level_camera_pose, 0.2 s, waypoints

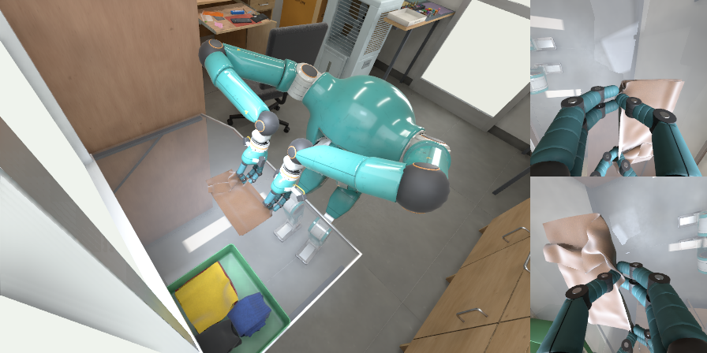R 19 709 542, -19 97 -17, 84 25 48, 0, tips 0 -5 146, 12 5 147, -12 4 147. L 108 708 439, -21 96 -17, -74 -27 -61, 0, tips 0 5 142, 12 -8 145, -12 -7 145. Base. Camera 1574, 9 78 62, 99 -12 0
R505677386481597483584525548000t500500500i500500500m500500500 L527677360479596483426473439000t500500500i500500500m500500500 B500500500

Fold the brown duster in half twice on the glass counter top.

R505677385487599489585517550000t500511492i500492494m500493495 Lt500486493i500515493m500513494
